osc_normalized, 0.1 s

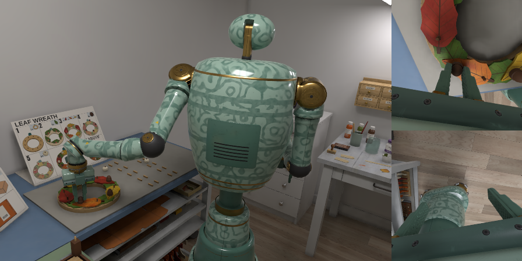R 362 -196 789, 0 0 -100, 0 -100 0, 110. L -233 556 863, 0 -1 -100, 69 -73 0, 20. Base. Camera -1131 -106 1530, 92 22 -33, 25 -97 6

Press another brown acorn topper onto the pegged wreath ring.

[0.000, 0.000, 0.000, 0.000, 0.000, 0.000, -1.00, -0.003, 0.001, 0.002, -0.001, -0.004, 0.000, 0.44, 0.000, 0.000, 0.000]
